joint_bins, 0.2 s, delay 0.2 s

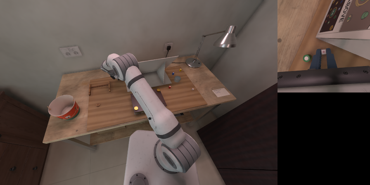R joints -41 61 68 -34 54 106, 644 377 851, 33 -31 -89, -69 -72 0, 13. Torso joints 521. Base. Head 5 54. Camera -3 156 1543, 59 5 -81, 8 -100 0

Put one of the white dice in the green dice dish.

128 124 132 128 128 127 22 128 128 128 128 128 128
